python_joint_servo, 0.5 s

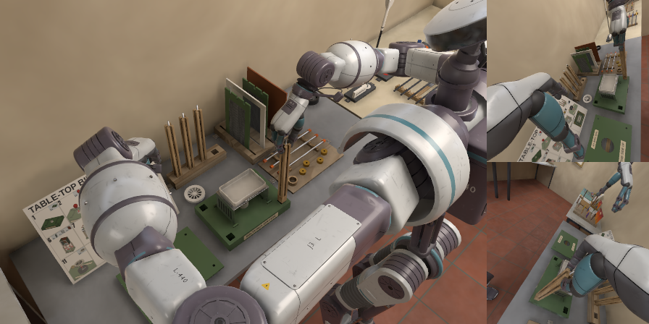R joints 63 34 -67 130 69 -73 0, 394 84 299, -1 -1 -100, 5 100 -1, 6, tips 22 40 153, 23 77 155, 9 56 79. L joints 56 105 -52 115 121 -53 -41, 458 519 427, 0 0 -100, -71 71 0, 119, tips 22 14 152, 30 -130 154, 6 -130 154. Torso joints 562. Base. Camera -192 769 1241, 50 -43 -75, -66 -75 0
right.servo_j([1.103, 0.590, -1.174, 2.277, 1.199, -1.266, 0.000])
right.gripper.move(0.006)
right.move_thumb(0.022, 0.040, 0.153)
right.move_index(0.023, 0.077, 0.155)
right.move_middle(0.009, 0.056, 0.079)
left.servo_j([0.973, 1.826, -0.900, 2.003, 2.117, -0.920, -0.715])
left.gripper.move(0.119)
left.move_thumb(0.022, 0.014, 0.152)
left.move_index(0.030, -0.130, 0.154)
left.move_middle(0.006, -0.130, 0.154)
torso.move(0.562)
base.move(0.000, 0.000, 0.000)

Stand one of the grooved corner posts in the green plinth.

right.servo_j([1.091, 0.591, -1.181, 2.272, 1.187, -1.257, -0.007])
right.gripper.move(0.000)
right.move_thumb(0.025, 0.060, 0.147)
right.move_index(0.026, 0.057, 0.148)
right.move_middle(0.009, 0.055, 0.080)
left.servo_j([0.972, 1.823, -0.898, 2.001, 2.116, -0.922, -0.714])
